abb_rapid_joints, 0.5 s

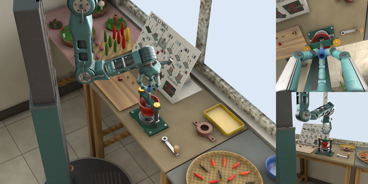R joints 9 -9 123 40 -101 115, 339 29 223, 0 0 -100, -37 -93 0, 18, tips 0 -17 152, 15 8 152, -15 9 152. Torso joints 826. Base. Camera 38 -1448 1590, 12 72 -68, 99 -17 0
MoveAbsJ [9.0,-8.6,123.1,39.8,-101.0,115.3], vmax, fine, tool0;
g_MoveTo 17.8;
Set_thumb [0.0,-17.2,151.8];
Set_index [14.7,8.5,152.2];
Set_middle [-15.2,8.8,152.3];
Set_torso [825.6];
Set_base [0.0,0.0,0.0];

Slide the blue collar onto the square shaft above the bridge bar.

MoveAbsJ [9.0,-8.8,120.6,39.8,-98.7,114.3], vmax, fine, tool0;
g_MoveTo 3.4;
Set_thumb [0.0,-10.2,148.6];
Set_index [4.3,2.6,146.9];
Set_middle [-3.8,2.1,146.1];
